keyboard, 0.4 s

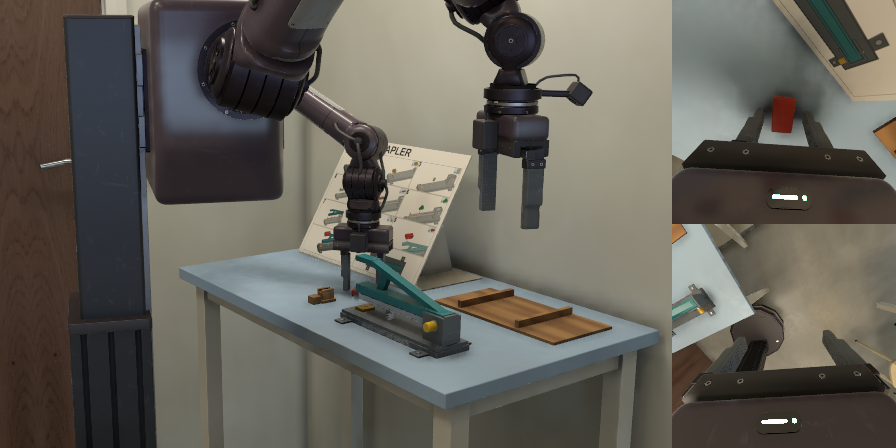R 216 215 1111, 0 100 0, 26 0 -96, 110. L 54 487 1725, 0 100 0, 96 0 -27, 55. Base. Camera 506, 0 21 98, 100 0 0

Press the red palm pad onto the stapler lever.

L> x38
